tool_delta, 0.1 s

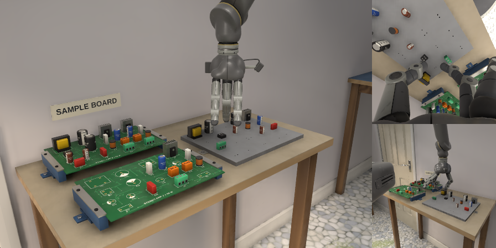R 116 308 946, 0 100 -2, -13 -2 -99, 30, tips 0 -28 176, 30 125 157, 0 26 178, -30 125 157. Base. Camera 404, -1 34 94, 100 2 0

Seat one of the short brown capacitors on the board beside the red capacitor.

R520448516501500519501t500499500i500500500m500500500r500500500 B500500500
